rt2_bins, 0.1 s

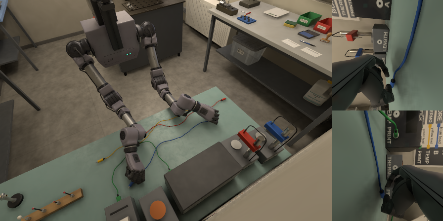R 777 -228 20, 44 -67 -61, 89 44 16, 9, tips 16 29 109, 22 64 109, 5 44 75, -11 40 66, -27 38 60. L 673 348 19, 6 78 -62, -99 -5 -15, 9, tips 16 -30 108, 22 -63 109, 5 -43 74, -11 -40 66, -27 -38 59. Base. Camera 1051 -147 815, -56 26 -78, 47 88 -5

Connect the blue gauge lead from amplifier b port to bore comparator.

0 128 128 124 128 128 130 230 128 128 128 128 128 128 128 128 128 128 128 128 128 128 128 128 128 124 128 128 128 232 128 128 128 128 128 128 128 128 128 128 128 128 128 128 128 128 128 128
